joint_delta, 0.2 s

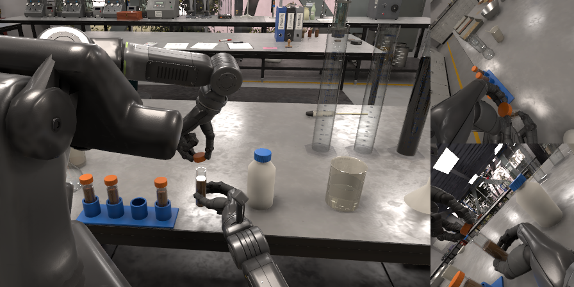R joints 54 -9 -67 76 -150 17 -81, 443 343 78, -25 97 -9, 97 25 0, 23, tips 15 27 124, 23 65 125, 6 64 125, -10 43 56, -22 42 51. L joints -31 140 36 92 116 -102 152, 448 360 179, 12 -15 -98, 53 -83 19, 24, tips 14 -28 124, 24 -67 125, 6 -67 125, -10 -42 56, -22 -42 51. Torso joints 255. Camera 8 -229 568, 57 69 -44, 77 -64 0

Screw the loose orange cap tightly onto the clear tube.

R501499500499500500500485t501517495i499493498m499490496r500500500l501500500 L497502495503546499577485t501488497i499508498m500505498r500501501l501500500
